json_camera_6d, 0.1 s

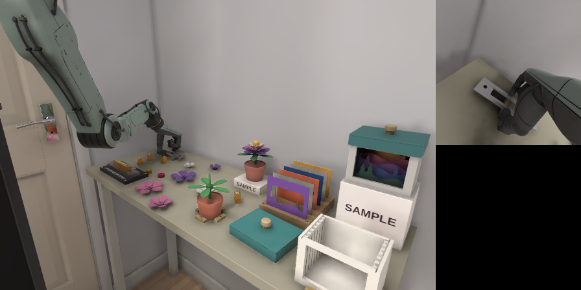R -230 41 1236, 2 95 30, 68 -23 70, 21, tips 22 28 129, 23 83 131, 8 53 79, -13 50 71. Base. Camera 419, -1 -95 -30
{"arm": {"position": [-0.230, 0.041, 1.236], "rotation": [-0.737, -0.193, 0.648, 0.676, -0.231, 0.700], "gripper": 0.021, "thumb": [0.022, 0.028, 0.129], "index": [0.023, 0.083, 0.131], "middle": [0.008, 0.053, 0.079], "ring": [-0.013, 0.050, 0.071]}, "base": [0.000, 0.000, 0.000]}

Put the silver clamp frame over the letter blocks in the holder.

{"arm": {"position": [-0.231, 0.035, 1.233], "rotation": [-0.735, -0.192, 0.650, 0.677, -0.232, 0.698], "gripper": 0.006, "thumb": [0.024, 0.045, 0.123], "index": [0.026, 0.067, 0.124], "middle": [0.008, 0.053, 0.078], "ring": [-0.013, 0.050, 0.070]}, "base": [0.000, 0.000, 0.000]}
